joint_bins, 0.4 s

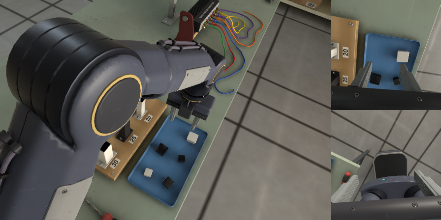R joints -36 29 20 69 -21 100 55, 375 41 359, 0 0 -100, 0 -100 0, 110. L joints 35 29 -15 76 -7 61 17, 387 584 88, -1 0 -100, 88 -48 -1, 54. Torso joints 468. Camera 241 248 626, 15 56 -81, 99 -9 12

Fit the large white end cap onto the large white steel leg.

128 128 128 128 128 128 128 255 122 150 129 120 131 117 142 125 128
